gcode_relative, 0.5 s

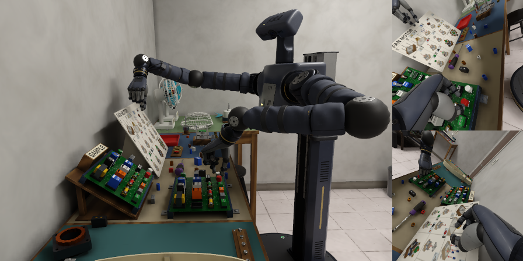R 646 -101 263, 0 0 -100, 17 98 0, 8, tips 15 31 124, 15 63 126, 7 44 74, -10 40 66, -21 39 59. L 395 230 69, 0 0 -100, -57 82 0, 9, tips 15 -30 124, 15 -65 125, 6 -43 72, -10 -41 65, -22 -39 58. Base. Camera 593 1065 401, -15 -97 -21, -99 16 -3

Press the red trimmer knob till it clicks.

T2 G91 G1 X-0.6 Y0.2 Z-3.4 A0.0 B0.0 C0.0 S0.0
T2 M100 (thumb) 0.1 -4.5 0.1
T2 M100 (index) 0.5 5.3 0.2
